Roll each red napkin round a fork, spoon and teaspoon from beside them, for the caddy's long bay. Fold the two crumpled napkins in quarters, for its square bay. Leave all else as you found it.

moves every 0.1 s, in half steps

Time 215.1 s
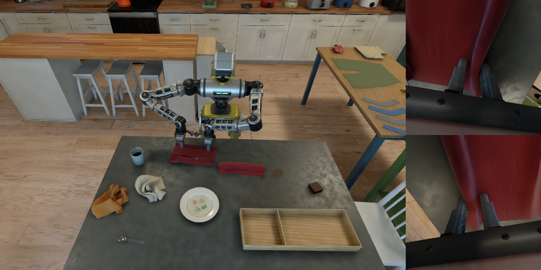C542 R458802550500600500485500401023e400725587 L505803542500600500515500599023e572728523

R500506494502500500497 L500506494500500500497
R500504494 L500508492
R498504494500500500497 L502506492500500498497
R498504492 L502506492
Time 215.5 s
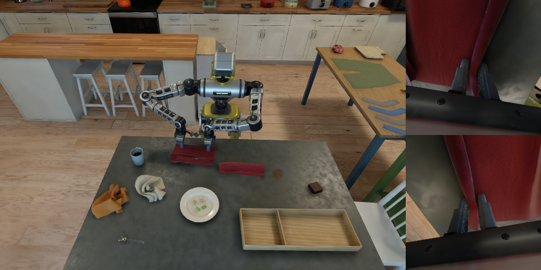C542 R458802549500600500485500401017e400726587 L505803540500600499515501599017e572728523

R498506494500500500497 L502506494502500500497
R498504494 L500506494
R498504494502500500497 L500506494500498500497
hold
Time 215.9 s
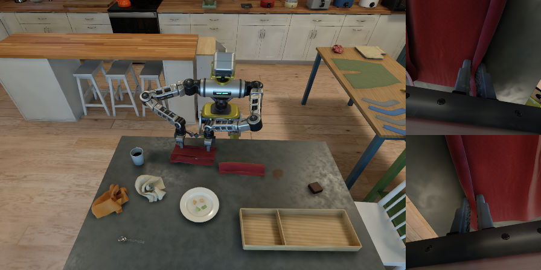C542 R458802548500600500485500401012e401726586 L504803540500600499514501599011e572728523

L502506498500500500497
hold
L502506498500500498497
hold
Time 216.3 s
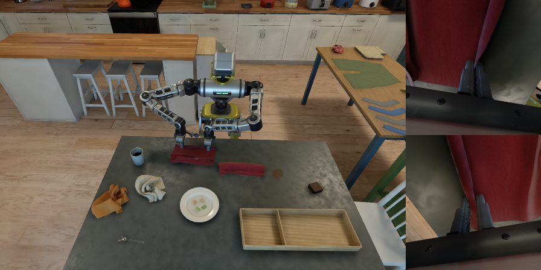C542 R458802548500600500485500401012e401726586 L504803540500600499515501599002e572728523

hold
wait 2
R500504500500500500494 L502506498500500500490
R500504500500500500494
R500504500500500500495
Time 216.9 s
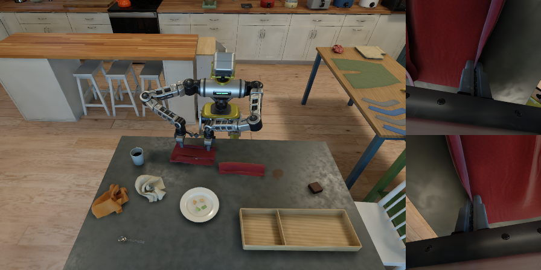C542 R458802548500600500485500401003e401726586 L505803540500600499515501599002e572728523

hold
R498502500 L502504498
R498500500 L502500498
R500496500 L502498498
R500494500 L500496500
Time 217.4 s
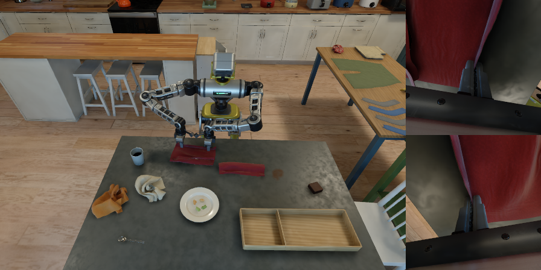C542 R458802548500600500485500401002e401726586 L505802539500600499515501599002e572728523

L500496500
hold
R500500498
hold
R500498500
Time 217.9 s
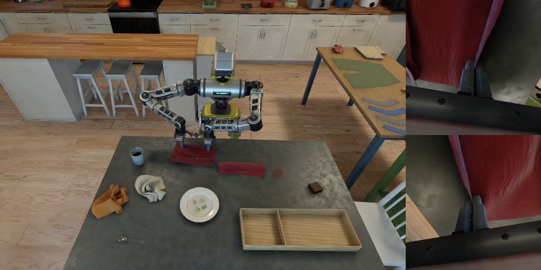C542 R458802548500600500485500401002e401725586 L505802539500600499515501599002e572727523

R500492500500496502500 L500492500502496500500
R498482498500492502500 L500484500502494500500
R498472498 L500474498500496500500
R498464498 L500468496
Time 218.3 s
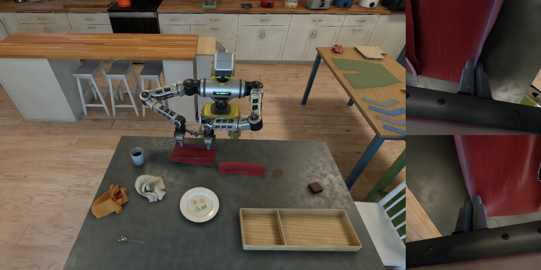C542 R457799547499600500489500401002e400724587 L505799539500600500512500599002e573726523

R498462494 L500464494
R500462492 L500466494502500500500
R497464488 L499468490
R497466482502500500500 L499470484502500500500
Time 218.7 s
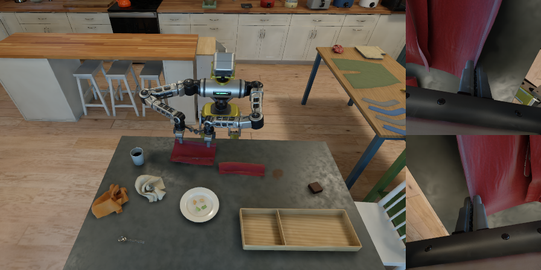C542 R457789546499600500489500401002e400722587 L504791538500600501512499599002e574722522

R497468476504500500500 L497472480
R496472474 L499476476504498498500
R498474472502500500500 L498478474
R498476470504500500500 L496480474504500500500
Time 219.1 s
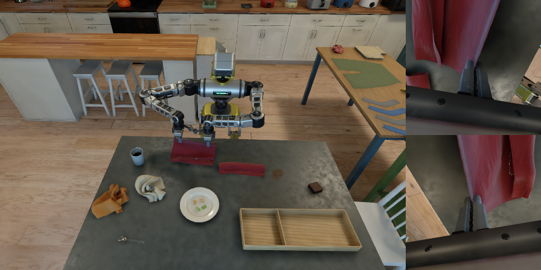C542 R456783540500600502489502401002e401721584 L504785533500600503511497599002e574720522

R496478466504500500500 L498482472
R496482466504500500500 L498484470502500500500
R496484464 L496486468504500500500e500490500
R496486462502500500500 L496488468e498492500
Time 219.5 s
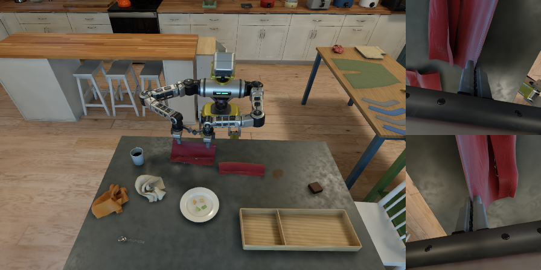C542 R456778532500600505489505401002e402720578 L503781526500600506511494599002e574718522

R498490464504500500500 L498490468502500500500e498496500
R498492462504500500500 L498492468504500500500e496496500
R496492462 L498494468504500500500
R496496462504500502500 L498498468504500500500
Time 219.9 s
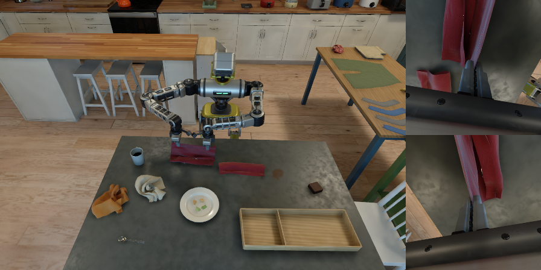C542 R455776524500600508489508401002e405720572 L502779519500600508511492599002e573717522

R498500462 L496500468504500500500
R498504462504500500500e514498473 L496504466504500500500
R496508462e516498473 L498506468
R496510462502500500500e518500471 L498508468502500500500
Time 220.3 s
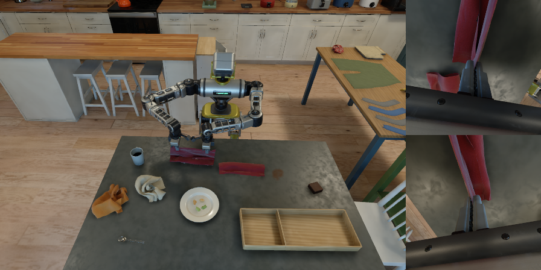C542 R454777517500599511489511401002e409720566 L502780513501599511511489599002e571718522

R498514464504500500500 L498512468504500500500
R496516464504500500500 L496514470504500500500
R496520466504500500500 L496516472504500500500
R496524470 L496520474504500500500
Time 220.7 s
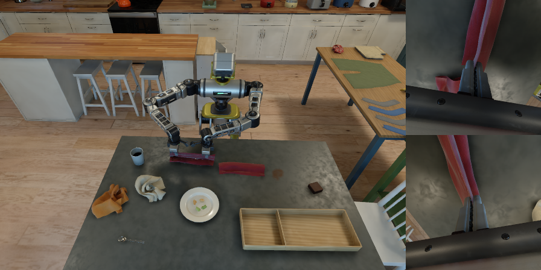C542 R453780508501599514489514402002e413722560 L501783505501599514511486598002e567721523

R496528474502500500500 L499524476
R499530476502500500500 L499526480502500500500
R499534480502500500500 L499528484
R497534484502500500500 L497530486502500500500
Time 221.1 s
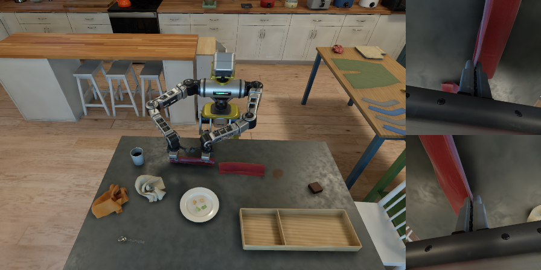C542 R453787502501599516489516402002e416724556 L500789500501599516511484598002e563724525

R497528490502500502500 L498526492502500500500
R498522494 L500518494
R500512496500500500500 L500508498
hold
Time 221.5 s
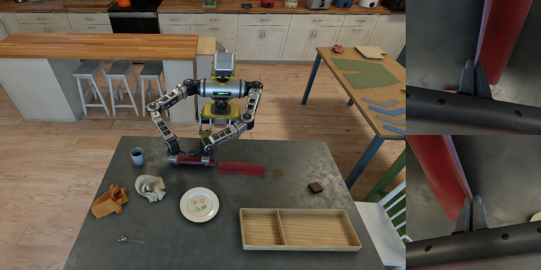C542 R452792501500599517489517402002e418726554 L500793499501599517511483598002e561727526

L500500500
L500500500502500500500
L500500500
hold
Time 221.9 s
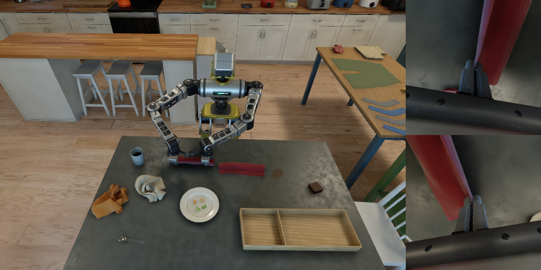C542 R452792501501599517489517402002e418727554 L500793499501598518511482598002e561727526

hold
R500502498 L500502496
R500508494 L500506492
R499514490 L499512490
R497516488502500498500 L497514488498500500500
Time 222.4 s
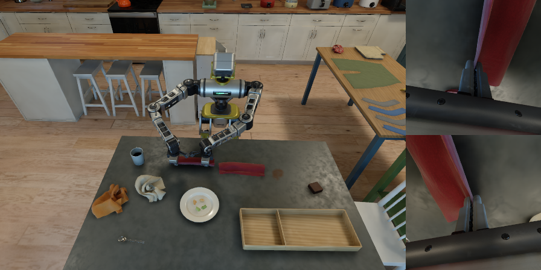C542 R452793500501599517489517402002e419727553 L500794498501598518511482598002e559728526

R497518490 L497516486
R499520490500500500500 L499518488
R500520492 L499518490
R500518492 L500518492
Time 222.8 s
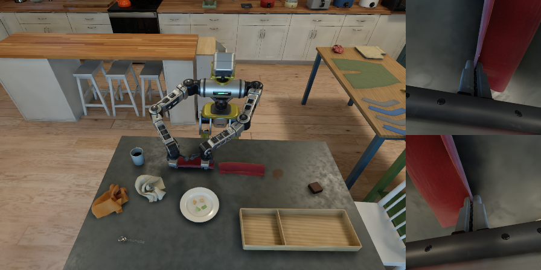C542 R452798497501598518489518402002e421729552 L500798495501599517511483598002e556730528

R500516494 L500514494
R500512498 L498510496
R498506500 L500506498
hold
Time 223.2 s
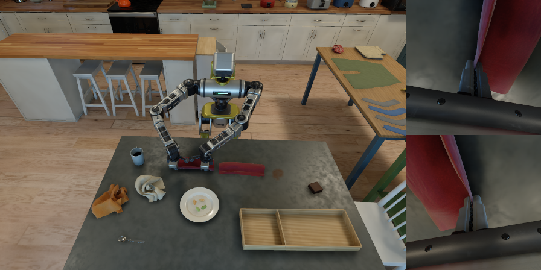C542 R452800497501598518489518402002e422730551 L499800494501599517511483598002e554731529

R500500500
L500500500
hold
R500500498 L500500498
R500500496498500500500 L500500496498500500500
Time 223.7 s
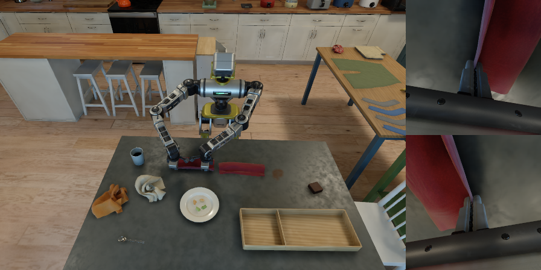C542 R452800497501598518489518402002e422730551 L499800494501599517511483598002e554731529

R500500494494500500500 L498500494496500500500
R500502492492500500500 L500500492494500500500
R499502490492500500500 L500500492492500500500
R501502490492500500500 L500502492492500500500
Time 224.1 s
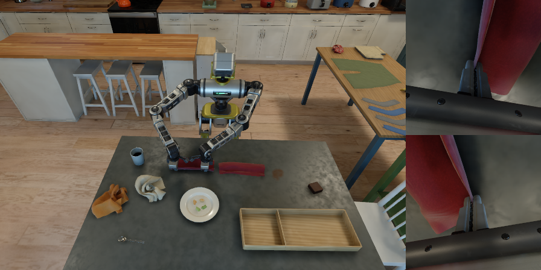C542 R452801495501599513489513401002e421730552 L499801492501599513511487599002e555731529

R502500492494500500500 L500502492494500500500
R500500494496500500500 L500500494496500498500
R500500496496500500500 L500500496
L500500498498500500500
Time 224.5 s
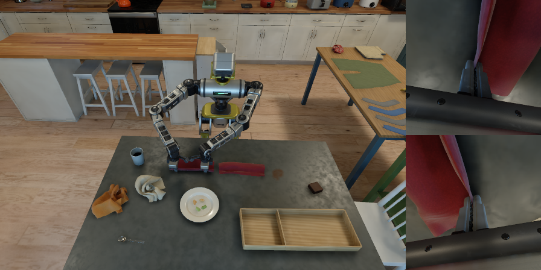C542 R452801493500600509489509401002e421730552 L499801491501600509511491599002e555731529

hold
hold
hold
R500500500500500500524 L500500502500500500524
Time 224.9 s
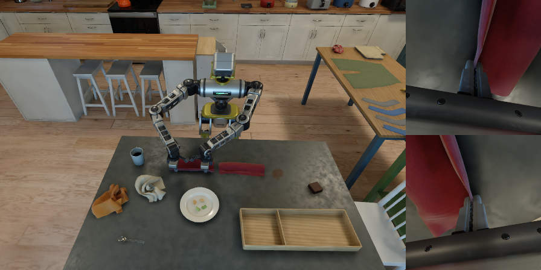C542 R452801494500600508489508401002e421730552 L499801491501600509511491599002e555731528

hold
L500500500
hold
hold
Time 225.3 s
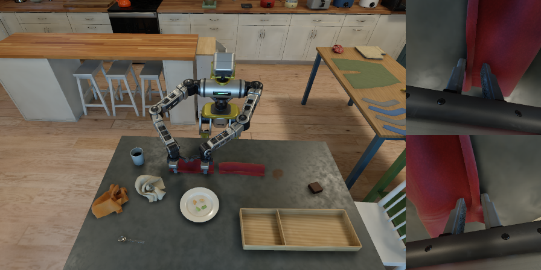C542 R452801493500600508489508401026e421730552 L499801491501600508511491599026e555731528

R500500496498500500500 L500498496498500500500
R497498490496500500500 L500496492496500500500e498488498
R497494484494500500500 L499494486492500500500
R499490480492500500500 L499492478488500501500
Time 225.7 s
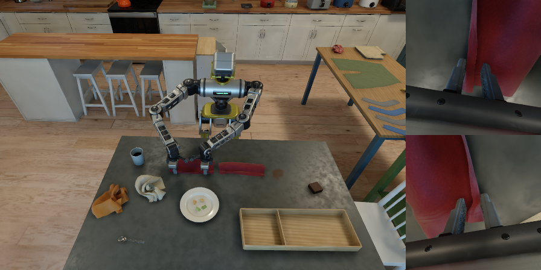C542 R451800491500600505489505401026e421730552 L499800489500600504511496599026e555729528

R501488478492500500500 L499490476486500501500
R501486480492500500500 L501486476486500501500
R501484486 L501482482488500501500
R504480492 L503478490490500501500
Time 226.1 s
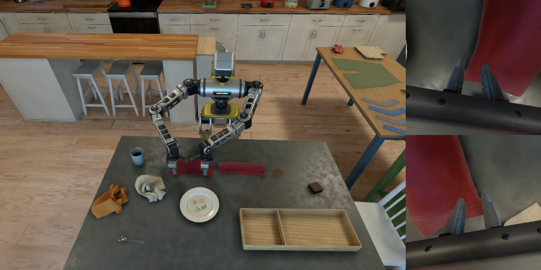C542 R452796487500600501489501401026e421729551 L499796484500600494511506599026e557726527

R504476496 L502476498494500500500
R504474500 L502476500496500500500
R504476500 L502476500
R504476500 L502476500498500500500
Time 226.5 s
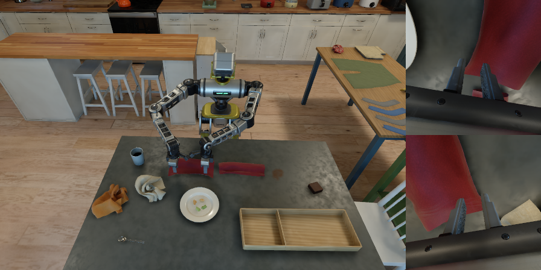C542 R453791487500600501489501401026e421727551 L499791484500600491511509599026e560723525

R504476500 L502476498
R504476500 L502476498498500500500
R504480500 L502480500
R502484500 L502484500
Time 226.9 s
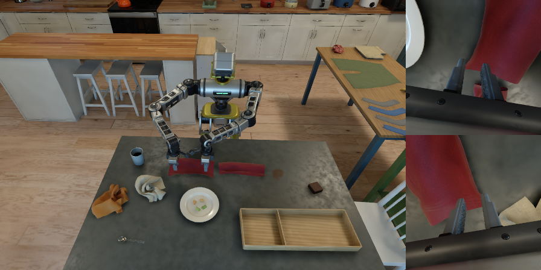C542 R453786487500600501489501401026e421725551 L500786484499599490511510599026e562720525

R502490498 L500490500
hold
hold
R500500502500500500540 L502498500
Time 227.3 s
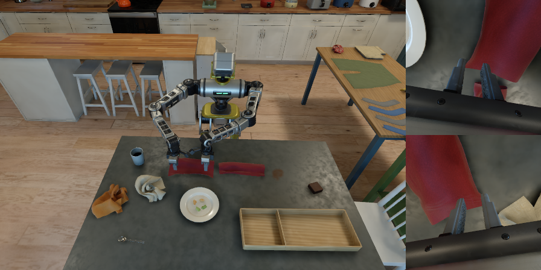C542 R454785487500600501489501401026e421724550 L500785484499600490511510599026e562720525

R500500502500500500540 L514490503
R500500500500500500540 L530478506
R500498500500500500540 L551470515500504502500
R502496502500500500532e500502500 L564466524502510504500e587470487
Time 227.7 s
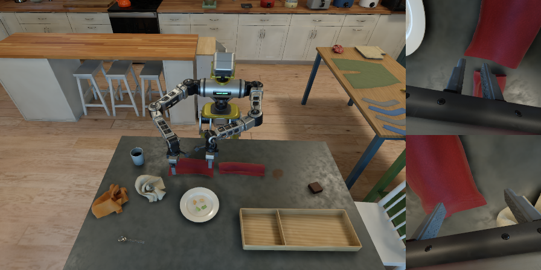C542 R453785487500600501489501401100e421724551 L508780486498599490513510599026e571717522

R508492506e496494504 L570468532508518506500
R513492511 L568472538512526505500
R517492513 L567476542512530507500
R519494517 L565478542512530507500
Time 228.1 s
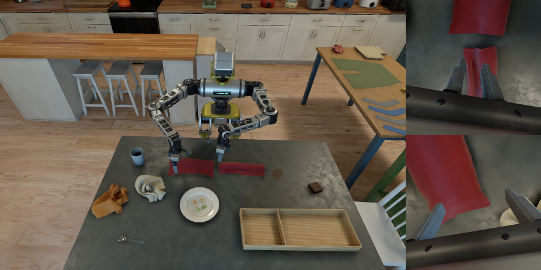C542 R456784489500600501489501401100e421723551 L521775493493600497529505595026e592713522

R521496519 L561482540512530507500
R521500519 L559484540512530507500
R523502519 L557484541514530507500
R523502519 L554486539514530505500
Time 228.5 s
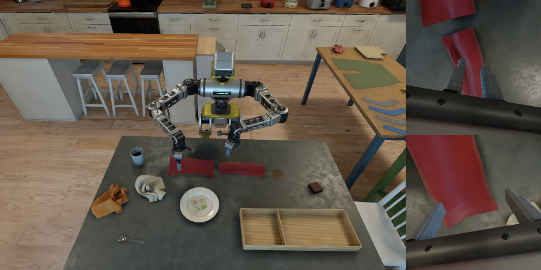C542 R462783493500600500489500401100e420723552 L536770503487599510553498585026e608714526

R523502521 L552486537512530507500e549496521
R523504521 L550488539512530507500
R525506520 L550488537512530507500
R525506518 L550490537512530507500
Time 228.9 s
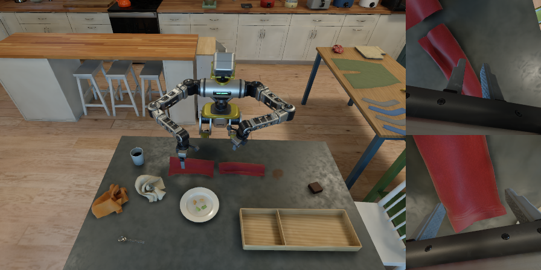C542 R466784497500600500489500401100e420724552 L546768511486597521569495572026e619714531

R525506519 L548488535512530507500
R525508520498500498500 L546488535512530507500
R523510521 L544490535512530507500
R521510519500500500500 L542492533512530505500
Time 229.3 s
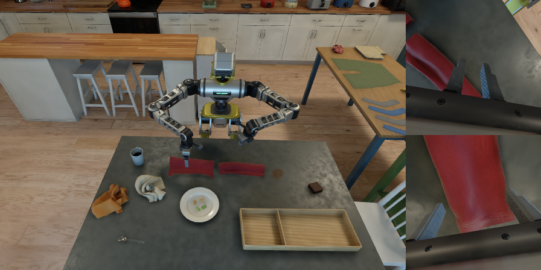C542 R472786502500600499489500401100e420725552 L558765519487593534586493551026e627715536

R521510517 L540492532512530505500
R521512517 L538492530512530507500
R519516517 L536492526512530507500
R517518515 L531494522512530507500e508498507
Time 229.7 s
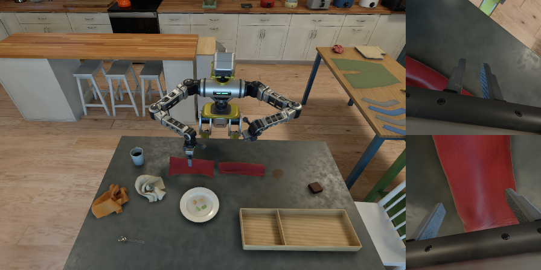C542 R477789506500600500489500401100e421727551 L566763526491589545595494529026e631717539

R511518509 L521496515510524505500
R506516504 L511498509506516504500
hold
hold
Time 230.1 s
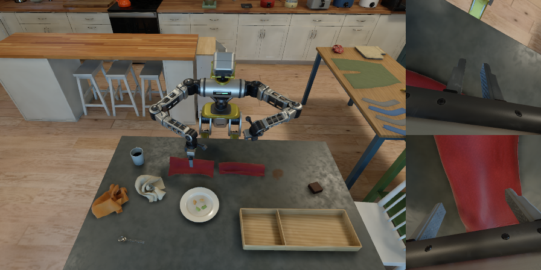C542 R478792507500600500489500401100e422728551 L568763527494587550598496519026e632716540

L500498500500500500500
hold
R500502500
R500516500
R500530500
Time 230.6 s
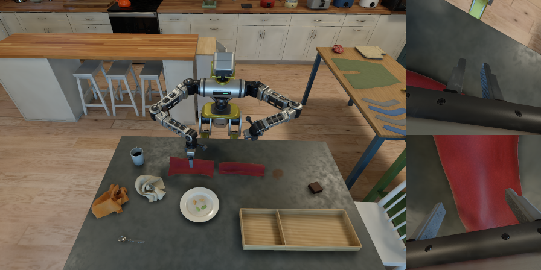C542 R478793507500600500489500401100e422728551 L568763527494587550598496519026e632716540

R500536500
R500536500
R500526500
R498516500
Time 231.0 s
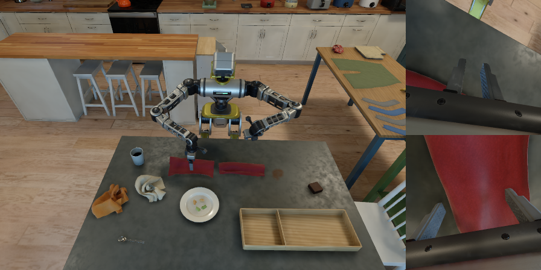C542 R478800506500600500489500401100e423732551 L568763527494587550598496519026e632716540

R500510500
R500508500
hold
R500502500
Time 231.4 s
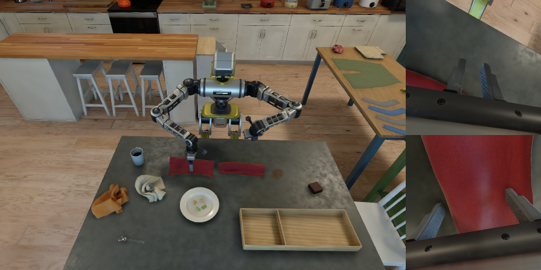C542 R478802507500600500489500401100e423732551 L568763527494587550598496519026e632716540

hold
hold
R500500500500500500497
hold
R500500500500500500497
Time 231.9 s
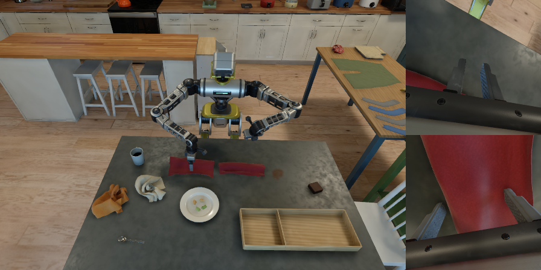C542 R478802506500600500489500401097e423732551 L568763527494587550598496519026e632716540

hold
R500500500500500500497
hold
R500500500500500500497
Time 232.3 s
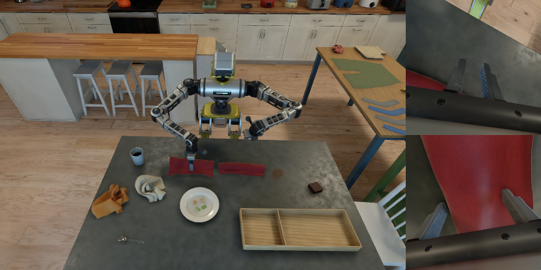C542 R478802506500600500489500401091e423732551 L568763527494587550598496519026e632716540

hold
R500500500500500500497
hold
R500500500500500500497
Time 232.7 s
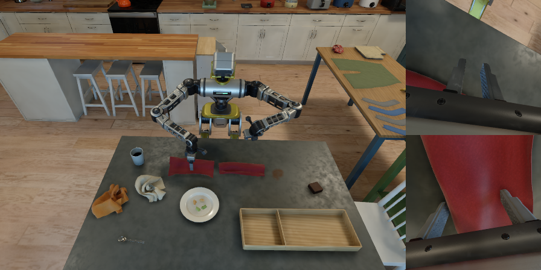C542 R478802506500600500489500401085e423732551 L568763527494587550598496519026e632716540

hold
R500500500500500500497
hold
R500500500500500500497
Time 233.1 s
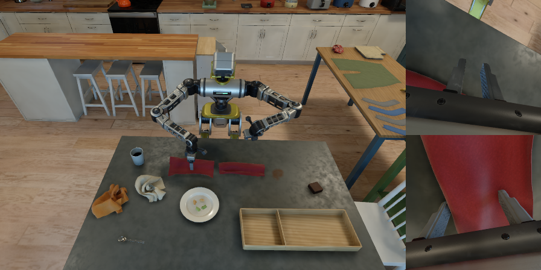C542 R478802506500600500489500401079e423732551 L568763527494587550598496519026e632716540

hold
R500500500500500500497
hold
R500500500500500500497
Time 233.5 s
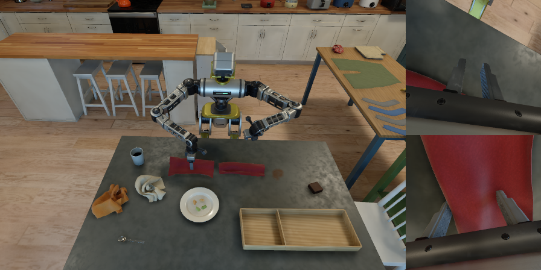C542 R478802506500600500489500401073e423732551 L568763527494587550598496519026e632716540

hold
R500500500500500500497
hold
R500500500500500500497
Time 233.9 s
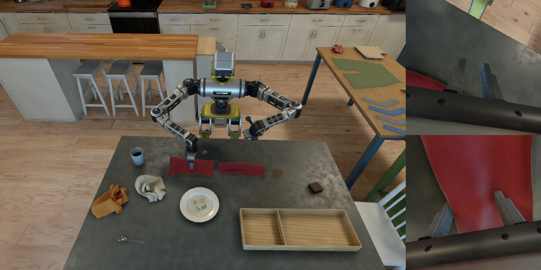C542 R478802507500600500489500401067e423732551 L568763527494587550598496519026e632716540

hold
R500500500500500500497
hold
R500500500500500500497
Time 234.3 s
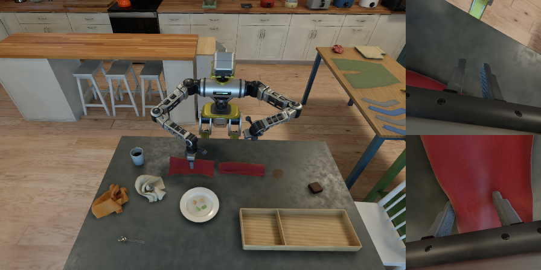C542 R478802507500600500489500401061e423732551 L568763527494587550598496519026e632716540

hold
R500500500500500500497
hold
R500500500500500500497
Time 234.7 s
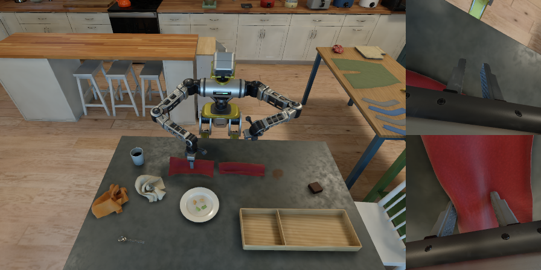C542 R478802507500600500489500401055e423732551 L568763527494587550598496519026e632716540

hold
R500500500500500500497
hold
R500500500500500500497
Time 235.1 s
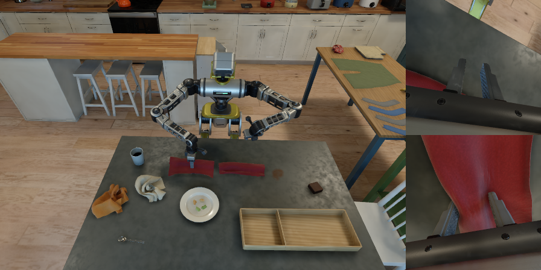C542 R478802507500600500489500401049e423732551 L568763527494587550598496519026e632716540

hold
R500500500500500500497
hold
R500500498500500500497
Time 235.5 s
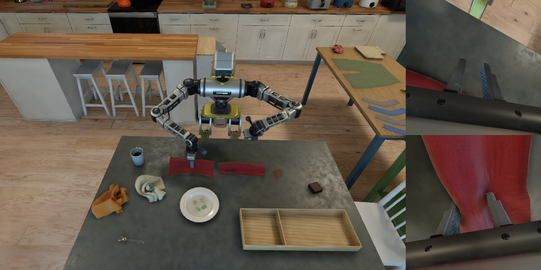C542 R478802507500600500489500401043e423732551 L568763527494587550598496519026e632716540

hold
R500500500500500500497
hold
R500500500500500500497
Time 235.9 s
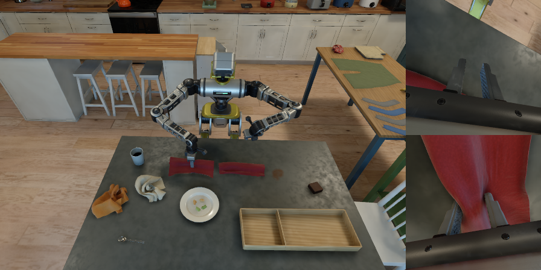C542 R478802506500600500489500401037e423732551 L568763527494587550598496519026e632716540

hold
R500500500500500500497
hold
R500500500500500500497
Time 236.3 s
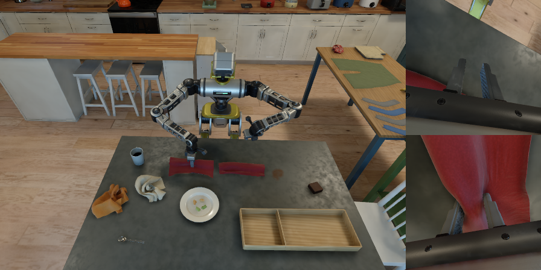C542 R478802506500600500489500401032e423732551 L568763527494587550598496519026e632716540

hold
R500500500500500500497
hold
R500500500500500500497
